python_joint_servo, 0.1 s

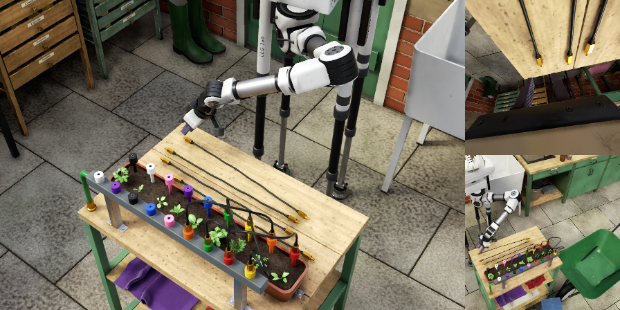R joints -45 112 104 130 63 38 -147, 570 -219 914, -10 -50 -86, 98 -20 0, 36. Torso joints 639. Base. Camera 1743 504 2199, -63 -30 -72, -43 90 -1
arm.servo_j([-0.783, 1.958, 1.808, 2.266, 1.103, 0.667, -2.573])
arm.gripper.move(0.036)
torso.move(0.639)
base.move(0.000, 0.000, 0.000)

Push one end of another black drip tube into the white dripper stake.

arm.servo_j([-0.780, 1.954, 1.815, 2.266, 1.109, 0.665, -2.568])
